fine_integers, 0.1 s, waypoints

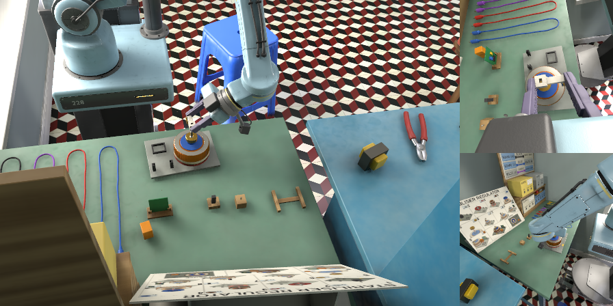R 383 248 118, 7 -78 -62, -100 -9 0, 40. Base. Camera 1067 154 875, -61 16 -78, 20 98 5
38280,24795,11786,17681,-16109,8582,3988,0,0,0

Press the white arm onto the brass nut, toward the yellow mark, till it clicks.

38196,24706,11119,17186,-16132,8581,71,26,11,1
